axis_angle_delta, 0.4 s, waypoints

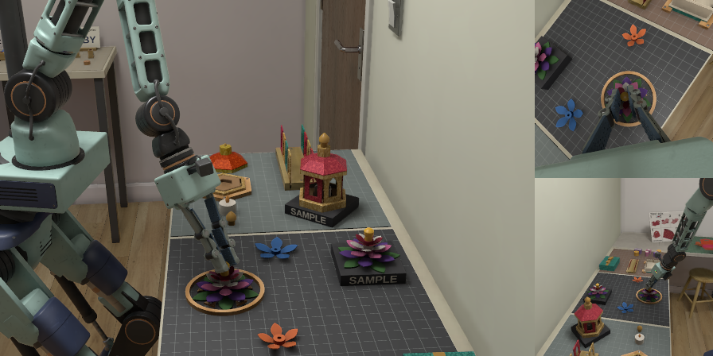R 455 -224 74, 45 -23 -86, -47 -88 -1, 18. Camera 694 -1283 716, -14 90 -41, 99 15 -1

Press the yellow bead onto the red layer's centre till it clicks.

position: 0.0 0.0 0.4; rotation: -0.31 0.79 0.53 0.4; gripper: 0.0
